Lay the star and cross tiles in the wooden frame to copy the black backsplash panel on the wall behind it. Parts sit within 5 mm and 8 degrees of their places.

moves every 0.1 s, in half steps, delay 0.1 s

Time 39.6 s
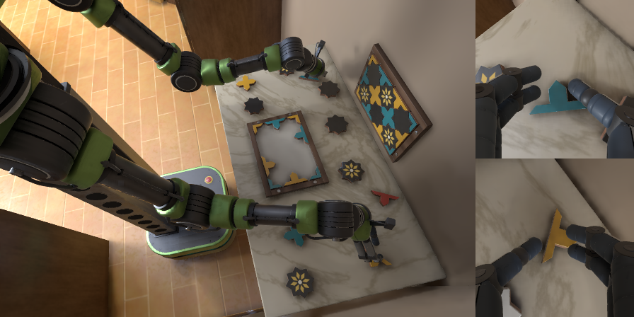C563 R573696276549574455465469412025t500478645i512520646m488521647e454663298 L551698442517574565584523451029t500523646i512477647m488478646e440659413

L498528500
L498522500
L498516502
L498510502
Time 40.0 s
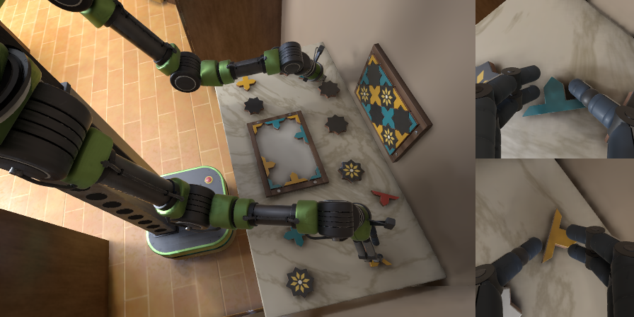C563 R573696276549574455465469412025t500478645i512520646m488521647e454663298 L551702442518574565583523450029t500524646i512477647m488477646e439660413

hold
Lt500501500
L496502500
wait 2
Lt500495500i500505500m500505500
hold
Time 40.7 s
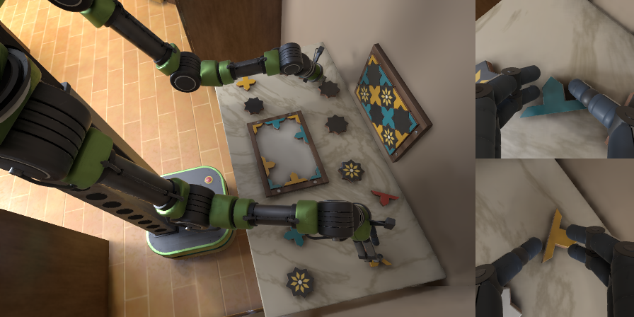C563 R573696276549574455465469412025t500478645i512520646m488521647e454663298 L551703442519574565583523450028t500523646i512477647m488478646e439660413

Lt500495500i500505500m500505500
Lt500495500i500505500m500505500
Lt500499500i500501500m500501500
Lt500488495i500509497m500510497
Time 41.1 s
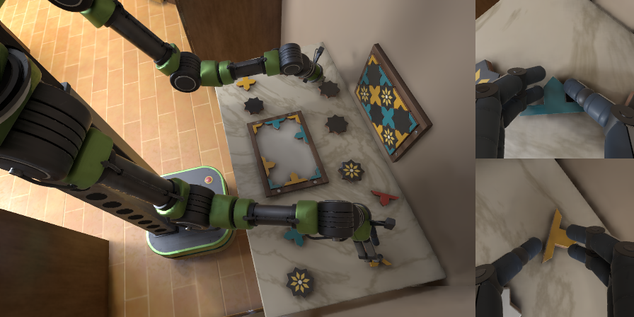C563 R573696276549574455465469412025t500478645i512520646m488521647e454663298 L551703442519574565583523450018t500518646i512483647m488482647e439660413

Lt500479490i500515494m500517493
Lt500485493i500511496m500513495
L498496502t500493498i500502500m500511497
L498490500t500496499i500496502m500512496
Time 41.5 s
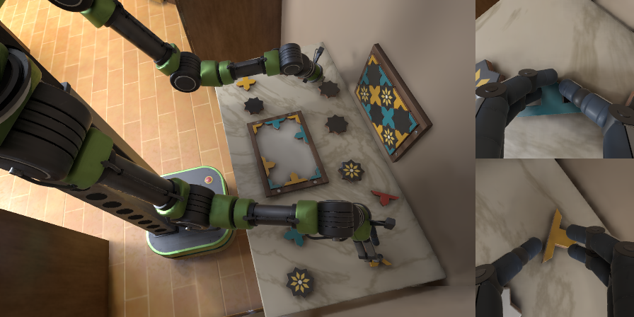C563 R573696276549574455465469412025t500478645i512520646m488521647e454663298 L551703442518574565583523450009t500513644i512494643m488481647e439660413

L498480500500502500500
L494468494500504500500t500496499i500497501m500511497
L488460484500508500500m500510497
L471456458500516500500t500496499i500498501
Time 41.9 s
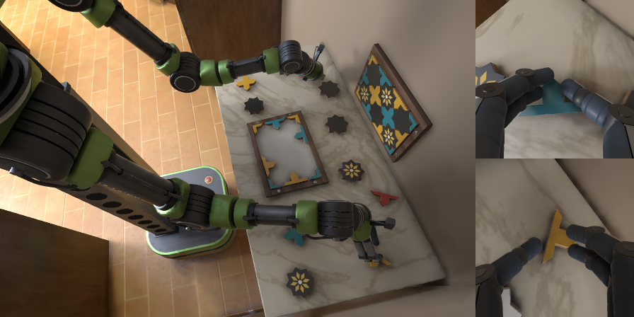C563 R573696276549574455465469412025t500478645i512520646m488521647e454663298 L550699441520574564582523448012t500515645i512490644m488482647e438660413

L453456433500524500500m500509497
L437460407498536498500
L424464391498542498500t500495498
L418470381500548500500t500494497i500501499m500510496
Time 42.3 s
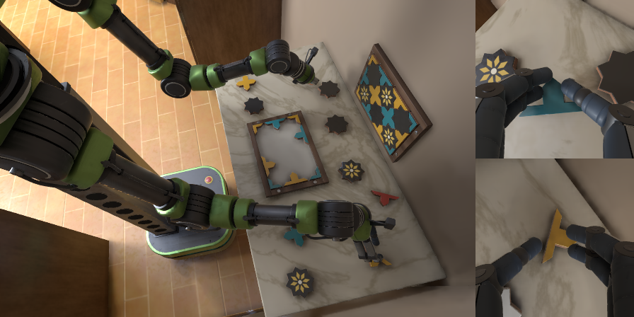C563 R573696276549574455465469412025t500478645i512520646m488521647e454663298 L541692426532574559571522433013t500515645i512489645m488482647e426665410

L416476377500548500500t500493497i500502499m500511496
L416484375500548500500t500492497m500512496
L416490375498548500500t500489496i500504498m500515495
L416498377498550500500t500487495i500505498m500516494
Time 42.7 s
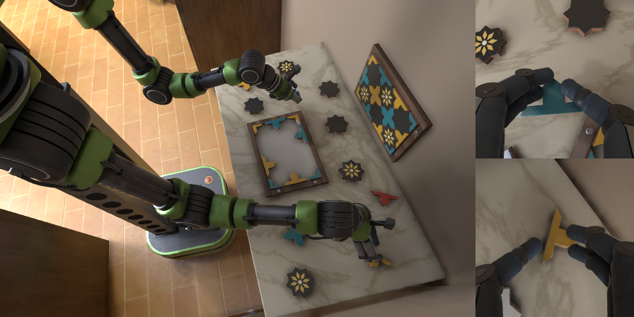C563 R573696276549574455465469412025t500478645i512520646m488521647e454663298 L527688404548574547548522415011t500515644i512491644m488482647e411669409

L416506377498550500500t500487495i500505498m500517494
L416514377498550500500
L418520379498548500500t500489496i500501500m500517494
L422524385498546500500t500491497i500499501m500515495
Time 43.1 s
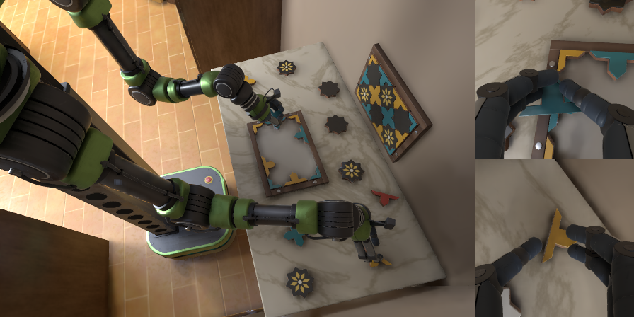C563 R573696276549574455465469412025t500478645i512520646m488521647e454662298 L513690382560574530521522405008t500513644i512496642m488481647e399671411

L431526397500542500500t500492497i500498501m500514495
L447524421500532500500t500493497i500497501m500513495
L465516448498522500500t500494498m500512496
L482510474i500497501
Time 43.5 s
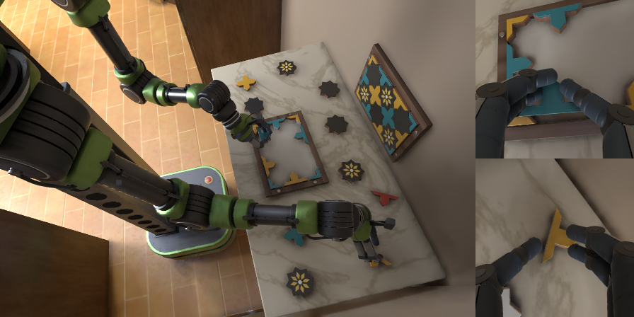C563 R573696276549574455465469412025t500478645i512520646m488521647e454662298 L503694366565574517501522402010t500514644i512493643m488481647e393671413

Lt500497499i500496501m500511496
Lt500499500i500495502m500509497
hold
Lt500497499
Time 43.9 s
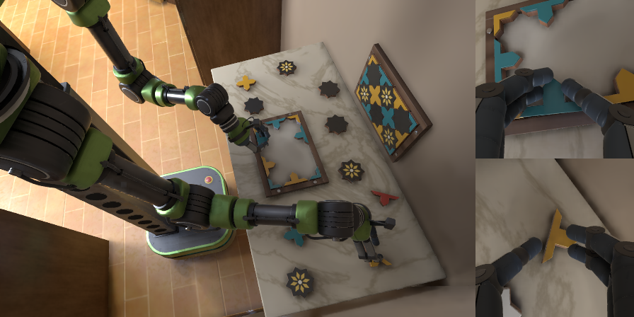C563 R573696276549574455465469412025t500478645i512520646m488521647e454662298 L502695365565574515499521402014t500516645i512489645m488482647e393671414

R498500500t500501500 L498500500t500495498
R498512502t500507498i500495499m500495499 L500504498502496502500
R500522502t500503500i500498500m500497500 L502510498504492502500
R498528502t500509497i500494498m500493498 L502516498504492500500
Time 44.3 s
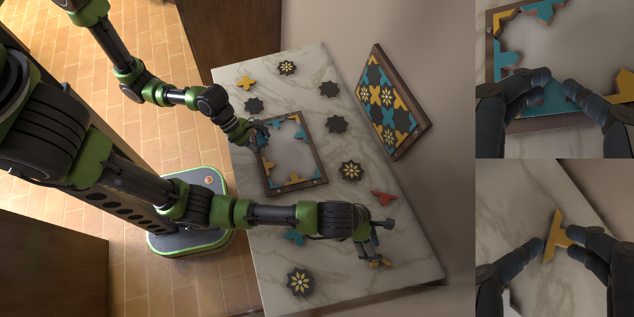C563 R573698276549574454465469412019t500482645i512518646m488518646e454663298 L503696364564575517501522402014t500516645i512488645m488482647e394671413

R498526502t500499501i500501501m500500501 L500520500i500501500
R498522502t500506498i500495499m500495499 L496520500
R498514502t500496502i500502501m500502501 L496518500
R498508502i500501501 L496514500
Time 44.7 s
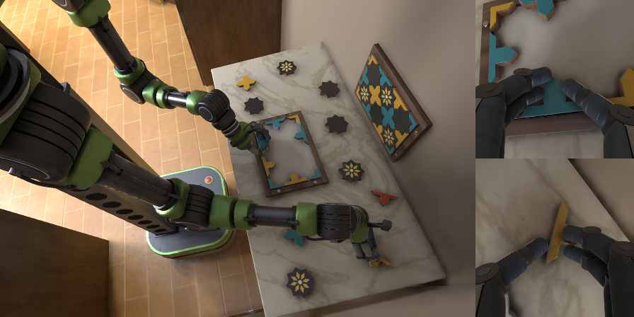C563 R573702276549574454465469412012t500486644i512515646m488515646e454663298 L503699364564574519503523403013t500516645i512489645m488482647e393671413

L498510502
R498500500
hold
hold
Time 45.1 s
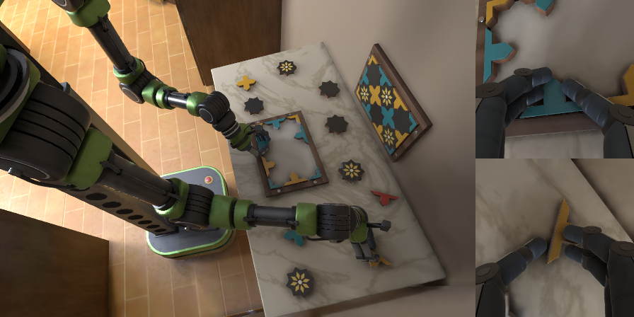C563 R573703276549574455465469412017t500483645i512517647m488517646e454663298 L503701364564574519503523403013t500516645i512489645m488482647e393671414

Rt500504500i500495500m500495500 Lt500497499m500506498
Lt500499500m500502500
Rt500504500i500495500m500495500 Lt500501500i500499500m500499500
Rt500501500i500499500m500499500 Lt500502500i500497500m500498500
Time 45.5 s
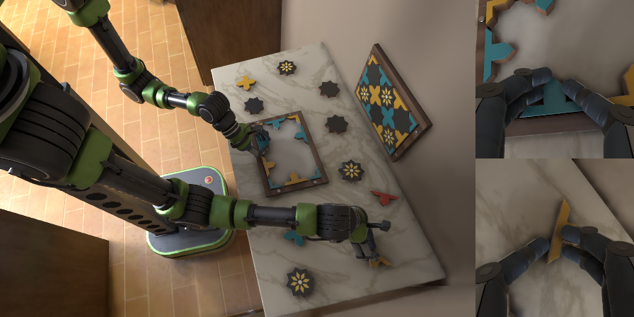C563 R573703276549574455465469412011t500486645i512514647m488514647e454663298 L503701364564574519503523403014t500517645i512489645m488482647e393671414

Rt500507497i500494498m500494498 Lt500504500i500496500m500497500
Rt500515493i500488495m500488495 Li500496500m500497500
R498498502t500518491i500485493m500485493 Li500495501m500498500
Rt500511495i500492496m500489495 Lm500501500
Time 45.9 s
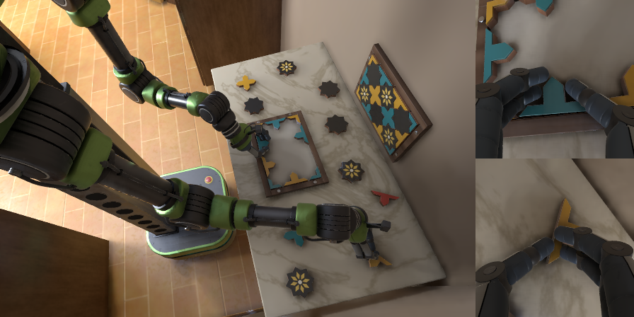C563 R573703276549574455465469412000t500493642i512503643m488511646e454663298 L503701364564574519503523403022t500520645i512484645m488478647e393671414

R498498502500502500500t500508497i500497499m500487495 Lm500501500
R500496502500508500500t500507497m500487495 L496500500
R502494504500518500500t500507497 L494500498i500499500
R504494506500536500500t500507497 L490498498
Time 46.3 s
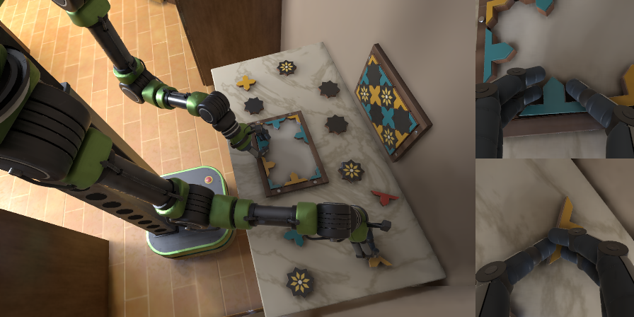C563 R573703276547574452461469413000t500493643i512502643m488512646e454662299 L502701364564574519503523403023t500521645i512482646m488479647e393671414

R506494510500552498500t500506498i500499500m500488496 L488498498
R510496512500566498500 L490498500
R512496510500574498500 L494498500t500501500
R512496508502578498500t500506498i500500501m500490496 L498490502
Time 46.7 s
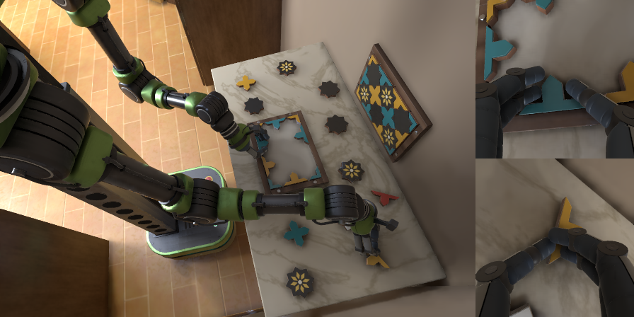C563 R574703277530574440437469429000t500492643i512502643m488511646e458661301 L501700364564574519503523403023t500520645i512481646m488479647e392671414

R510496504502578498500t500504499i500501501m500491497 L502480502
R508496502500574498500t500503499i500502501m500492497 L502468502
R506496502500566498500t500502500i500503501m500494498 L502466500i500499500
R504498500500550498500t500501500i500504501m500495498 L500476500
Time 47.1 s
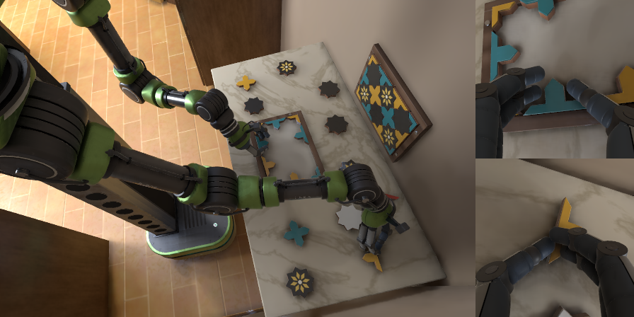C563 R576703277498574433410469469000t500491644i512504644m488511647e475651306 L502696364564574519503523403024t500521645i512481646m488479647e393671413

R502500500500534498500t500499500m500496498
Rt500499500i500503501 Li500499500
Ri500503501m500497499 L496498502
Rt500502500i500501501m500497499
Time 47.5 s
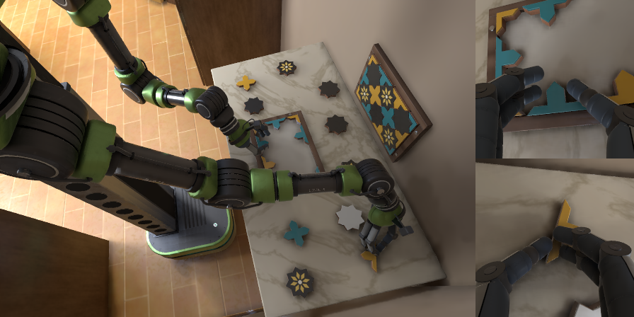C563 R576703277488574434406470483003t500489645i512507645m488511646e480646307 L502695364564574519503523403024t500521645i512480646m488479647e394671413

Rt500505498i500498499m500495498
Rt500506498i500497499m500494498
Rt500504498i500498499m500496498 L498498504t500505500i500495500m500495499
Rt500500501i500501501m500499500 L496490516t500514500i500486500m500487499
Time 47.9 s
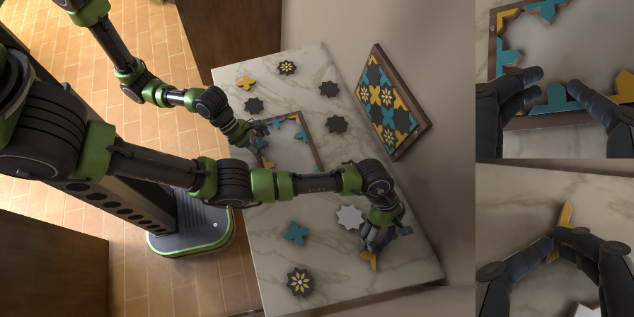C563 R576703277488574434406470483001t500490645i512506645m488511646e480646307 L502695364564574519503523403026t500522645i512479646m488479647e394671413

Rt500498501i500503501m500501500 L491480538498502500500t500521500i500479500m500479500
Rt500496501i500505501m500502500 L485470574494506502500t500519500i500481500m500481500
Rt500495500i500506501m500503500 L479466608490508502500
Rt500495500i500507500m500505500 L474476636488508504500t500505500
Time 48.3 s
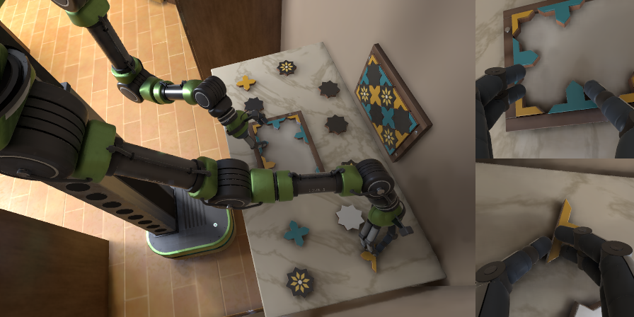C563 R576703277488574434406470483008t500487646i512510646m488513646e480646307 L500691375564576515500520402068t500543646i512459646m488458647e388670415

Rt500492500i500509500m500507500 L470494648488508504500
Rt500493500i500508500m500506500 L472516646490508504500
Rt500493500 L474532632490508504500
R498490500t500494500 L481534600492506502500
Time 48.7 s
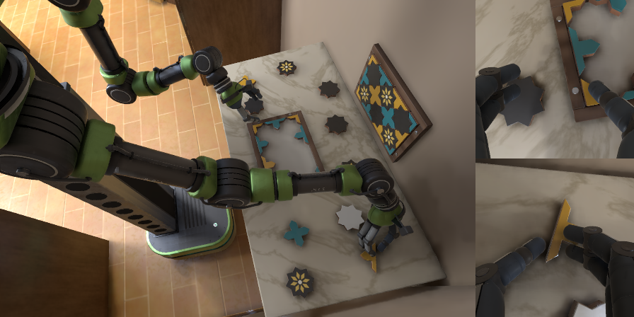C563 R576703277488574434406470483021t500481645i512518646m488519646e480646307 L496691398562578507494513401071t500545646i512457646m488456646e380669413

R498480500 L487530566496504502500
R498466500500496500500 L492518534
R496460498500488498500t500501500
R490464496500470498500t500502500
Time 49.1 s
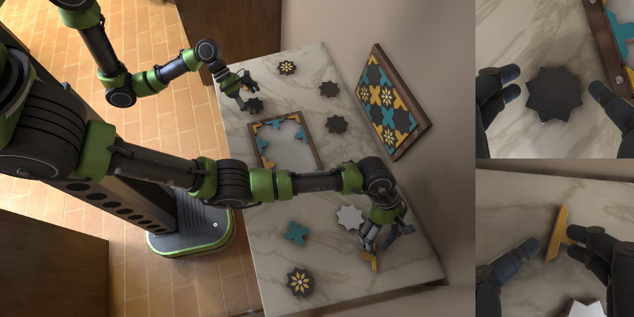C563 R576698277490575434407470480027t500476645i512520646m488520647e478648306 L494696409562579503491510401071t500545646i512457646m488456646e378669409

R486474494500450498500
R482482492500428496500
R482488490500414496500
R480494488502406494500
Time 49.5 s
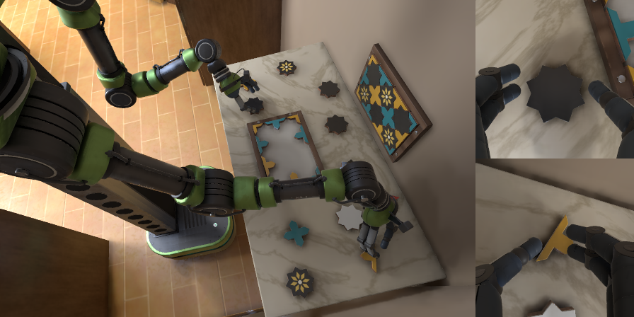C563 R574695276517575436420472446025t500478645i512520646m488520647e464658303 L494696409561579503492511401071t500545646i512457646m488456646e378669409

R480496488502404494500
R482500488502404496500
R484500488502406496500
R486504488504410496500
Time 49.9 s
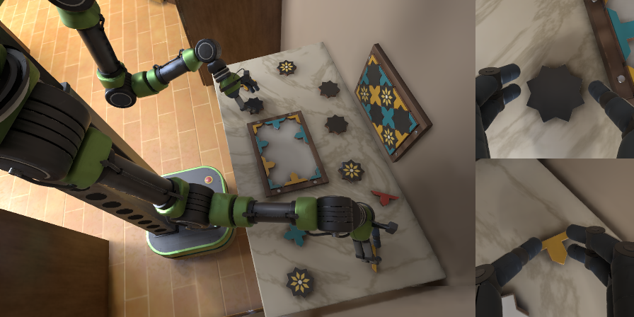C563 R572695274550575457462474411025t500478645i512520646m488520647e453663297 L494696409561579503492511401071t500545646i512457646m488456646e378669409

R488504488504418496500
R490504492504438496500
R494500496502458498500
R496500498502478500500 L498500502
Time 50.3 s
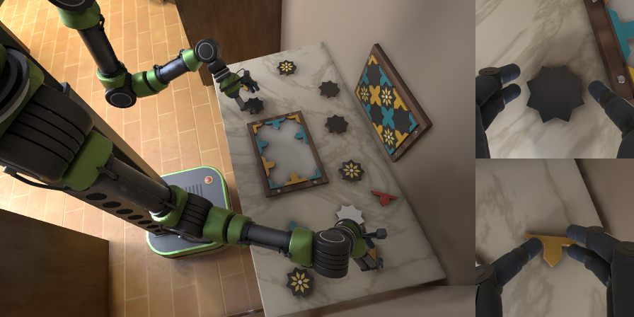C563 R570696273565574483501477403025t500478645i512520646m488520647e453663292 L494696409561579503492511401071t500545646i512457646m488456646e378669409

hold
hold
hold
R498510500500498500500t500498500i500503500m500503500
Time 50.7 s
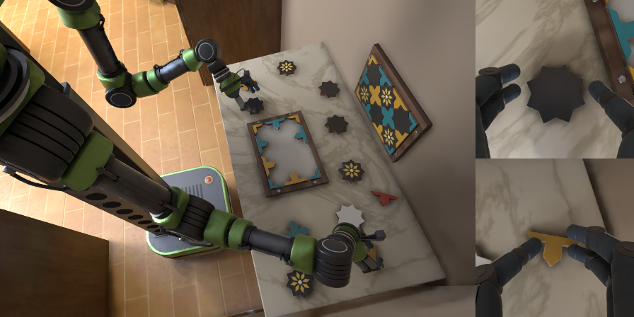C563 R570696273565574486505477403025t500478645i512520646m488520647e453662291 L494696409561579503492511401071t500545646i512457646m488456646e378669409

R498522498
R498528498498498500500
R496528500
R496522500
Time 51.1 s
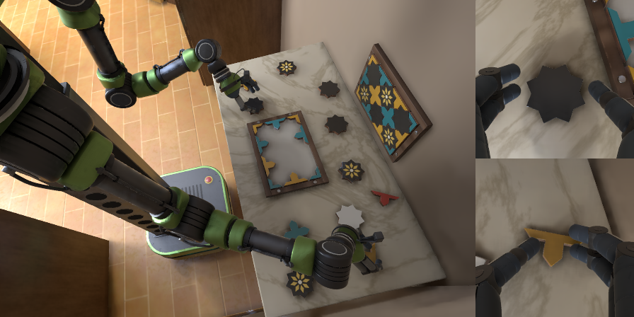C563 R570701272565575486506477403030t500476645i512523646m488523647e453662291 L494696409561579503492511401071t500545646i512457646m488456646e378669409

R498516500
R498508500
R498504502
hold
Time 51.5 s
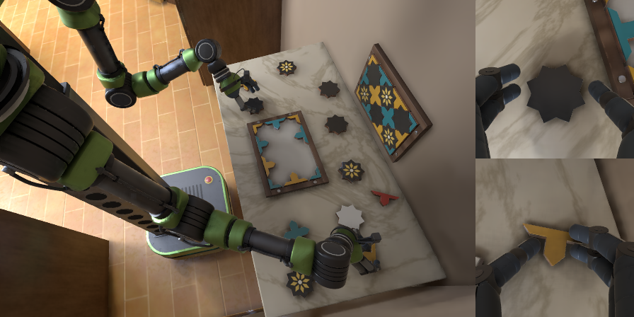C563 R570703273565574486506477403029t500477645i512523646m488523647e453662291 L494696409561579503492511401071t500545646i512457646m488456646e378669409

hold
Rt500504501i500496501m500495500
R498502500
Ri500495500m500495500
Rt500505500i500494500m500495500
R498502498500500500500t500504499i500497499m500497499
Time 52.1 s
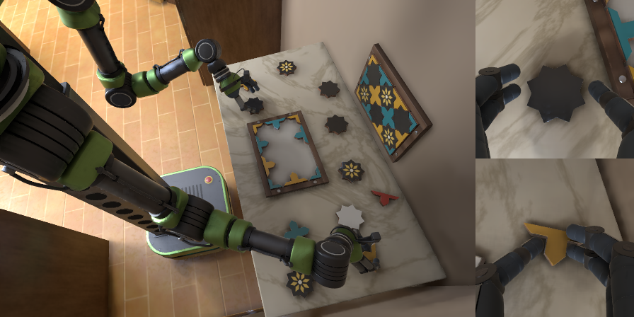C563 R570703273565574486506477403021t500480646i512519647m488519647e453662291 L494696409561579503492511401071t500545646i512457646m488456646e378669409

Rt500513495i500490497m500490497
Rt500521490i500484493m500483493
Rt500522489i500484493m500481492 L498498500
R498494500t500517493i500491497m500481493
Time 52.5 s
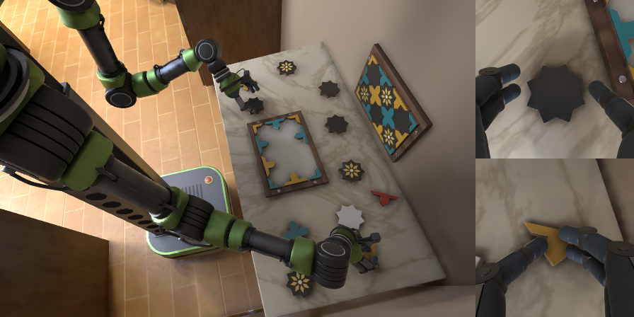C563 R570703272565574486506477403009t500487643i512506643m488519647e453662291 L494696409561579503492511401071t500545646i512457646m488456646e378669409

R498486500t500512496i500499500m500480493
R498474504t500504499i500506503m500483494
R494462512500498500500t500500501i500509504m500489497
R484454532500496500500t500500501i500508503m500490497
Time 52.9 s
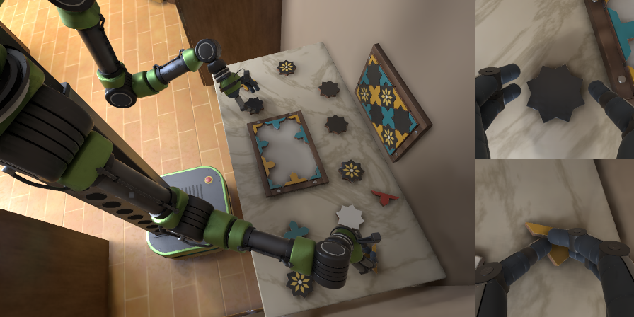C563 R570701273565574486506477403008t500487644i512504642m488520647e453662291 L494696409561579503492511401071t500545646i512457646m488456646e378669409

R473450562500492500500t500501500i500506502m500489496
R457454595500486500500m500491497
R446456625500482500500
R438464641500480500500
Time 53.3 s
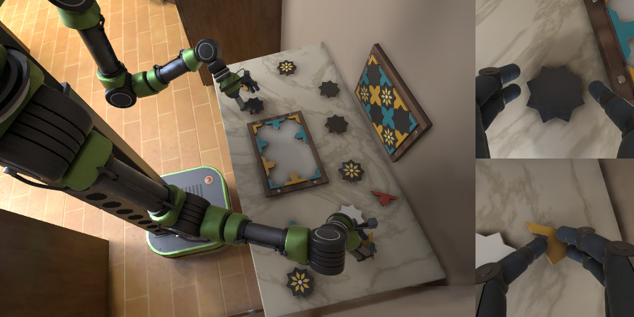C563 R565693284566575490512477403014t500484645i512511645m488518646e447665296 L494696409561579503492511401071t500545646i512457646m488456646e378669409

R436472649500480500500t500506497i500499500m500491497
R434484649500480500500t500508497i500498500m500490497
R434494649502478500500t500510496i500496499m500489496
R434502649502478500500t500512495i500495498m500486495
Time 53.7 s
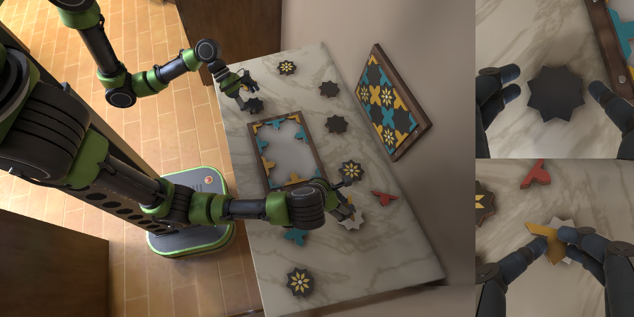C563 R554688311567575497523476406012t500484645i512510645m488518647e437668303 L494696409561579503492511401071t500545646i512457646m488456646e378669409

R434512649502478500500t500512495i500495498m500485495
R436520643502480500500
R440526635500480500500t500510496m500484494
R448526613500484500500t500509497
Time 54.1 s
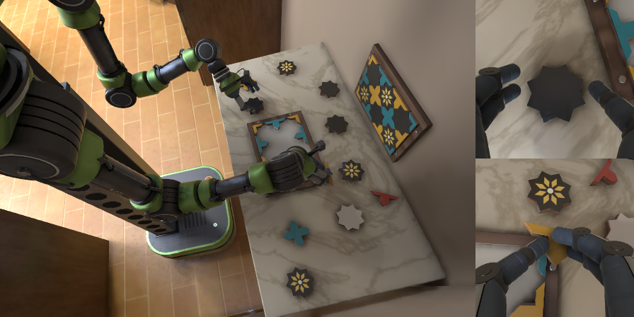C563 R543691337566575506535477409009t500486644i512505643m488519647e429670306 L494696409561579503492511401071t500545646i512457646m488456646e378669409

R461522581502488500500
R477514548502492500500t500508498i500501501m500485495
R488506522t500504499i500504502m500489496
Rt500501500i500507502m500492497
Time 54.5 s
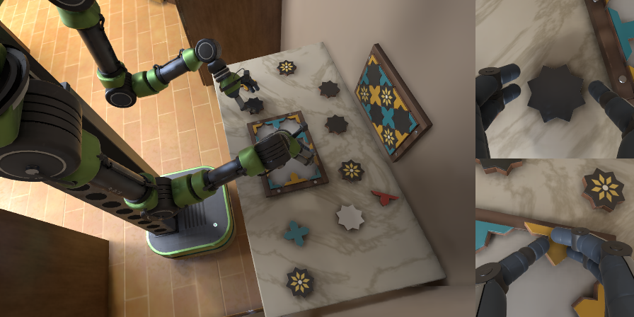C563 R537695351566575511541477412009t500486645i512506643m488519647e427670307 L494696409561579503492511401071t500545646i512457646m488456646e378669409

Rt500501500i500506502m500493498
Rt500501500m500492498
Rt500503499
R498502500500498500500 L498506500
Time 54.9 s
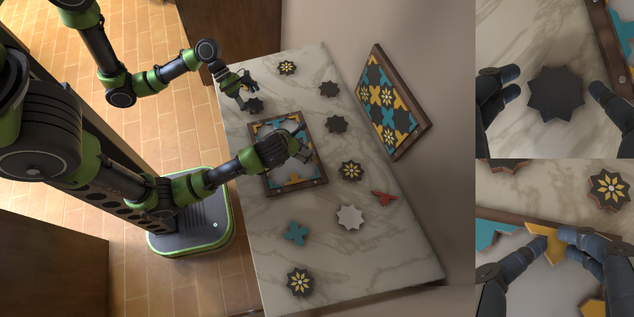C563 R536695351566575511541477412014t500483646i512512645m488517647e426670306 L494696409561579503492511401071t500545646i512457646m488456646e378669409

R498506502500496498500 L498518500
R498512502502496498500 L498528500
R498518502 L498530498
R496522500500498500500 L498526498
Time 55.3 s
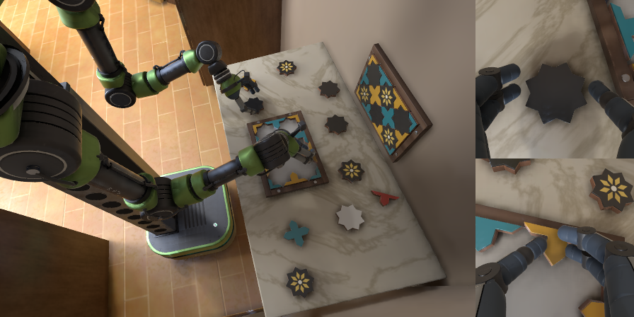C563 R536696352566574513543477413014t500483646i512512645m488517647e426670306 L494699409561579503492511401071t500545646i512457646m488456646e377669409

R498520500 L498520498
R498516498 L498512500
R498512498 L498508500
R498508498
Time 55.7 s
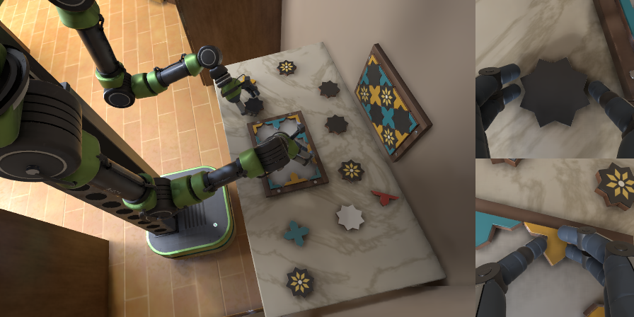C563 R536700352566574513544477413014t500483646i512512645m488517647e425670306 L494703409561579503492511401071t500545646i512457646m488456646e377669408

R498504500
hold
hold
Rt500502499m500495498 Lt500496500i500504500m500504500
Rt500501500m500498499 Lt500495500i500505500m500505500
